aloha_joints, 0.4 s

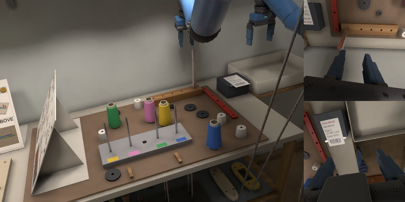R joints 4 26 88 0 -114 -4, 578 -251 271, 0 0 -100, 0 -100 0, 94. L joints -15 41 66 -1 -98 6, 673 63 294, 15 -2 -99, 15 99 0, 39. Torso joints 845. Base. Camera -410 529 694, 84 -21 -51, -30 -95 -10
[-0.260, 0.708, 1.160, -0.021, -1.715, 0.101, 0.42, 0.071, 0.458, 1.531, -0.001, -1.989, -0.071, 1.00, 0.845, 0.000, 0.000, 0.000]

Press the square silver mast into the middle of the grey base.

[-0.331, 0.731, 0.960, -0.069, -1.498, 0.325, 0.42, 0.070, 0.458, 1.531, 0.000, -1.989, -0.070, 1.00, 0.845, 0.000, 0.000, 0.000]
